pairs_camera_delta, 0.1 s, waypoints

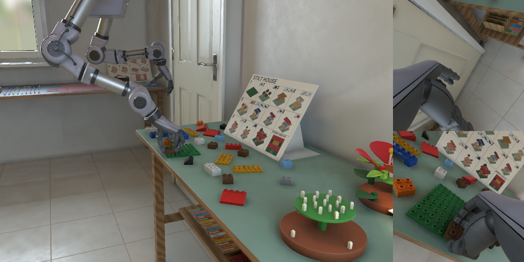R -99 67 1295, 0 96 27, 96 -8 28, 30, tips 15 23 124, 22 68 125, 5 68 125, -12 43 56, -28 40 51. L -209 -236 1934, -49 77 41, -87 -42 -26, 96, tips 15 12 123, 26 -105 124, 5 -106 125, -16 -106 122, -39 -101 104. Base. Camera 428, 0 -97 -26

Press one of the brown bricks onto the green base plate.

R: position x=+0 y=+1 z=+0 rotation rx=+0.3 ry=+0.6 rz=+0.4 grip=+16 thumb thumb_x=+0 thumb_y=-7 thumb_z=+0 index index_x=+1 index_y=+9 index_z=+0 middle middle_x=+0 middle_y=+8 middle_z=+0 ring ring_x=+0 ring_y=-2 ring_z=+5 little little_x=+0 little_y=-2 little_z=+5 | L: position x=+0 y=+0 z=+0 rotation rx=-0.1 ry=+0.0 rz=+0.0 little little_x=+0 little_y=-1 little_z=-1 | base forward=+0 left=+0 turn_left=+0.0
